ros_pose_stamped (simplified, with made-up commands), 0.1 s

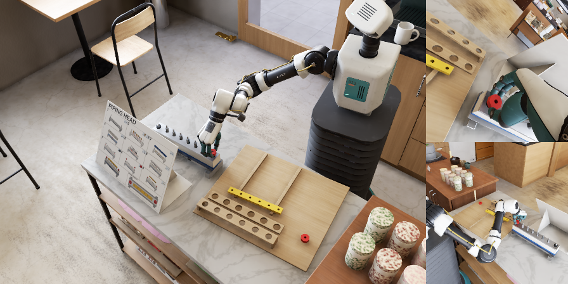R 501 -431 925, 0 1 -100, 99 -14 0, 22, tips 14 27 123, 25 64 125, 6 65 125, -10 40 59, -21 40 53. Base. Camera 1431 194 2160, -57 -38 -73, -50 86 -6
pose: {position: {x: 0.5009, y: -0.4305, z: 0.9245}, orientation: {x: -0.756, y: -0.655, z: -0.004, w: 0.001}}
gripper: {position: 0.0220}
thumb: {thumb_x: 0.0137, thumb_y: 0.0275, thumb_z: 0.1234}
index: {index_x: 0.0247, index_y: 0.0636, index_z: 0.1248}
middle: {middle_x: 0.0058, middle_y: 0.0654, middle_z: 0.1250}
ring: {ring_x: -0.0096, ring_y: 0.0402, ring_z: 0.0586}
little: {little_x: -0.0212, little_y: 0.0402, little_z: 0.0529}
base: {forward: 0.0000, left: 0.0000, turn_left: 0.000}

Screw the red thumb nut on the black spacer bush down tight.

pose: {position: {x: 0.5016, y: -0.4301, z: 0.9245}, orientation: {x: -0.815, y: -0.579, z: -0.003, w: 0.002}}
gripper: {position: 0.0069}
thumb: {thumb_x: 0.0188, thumb_y: 0.0580, thumb_z: 0.1106}
index: {index_x: 0.0218, index_y: 0.0490, index_z: 0.1199}
middle: {middle_x: 0.0058, middle_y: 0.0484, middle_z: 0.1170}
ring: {ring_x: -0.0096, ring_y: 0.0411, ring_z: 0.0570}
little: {little_x: -0.0208, little_y: 0.0402, little_z: 0.0522}
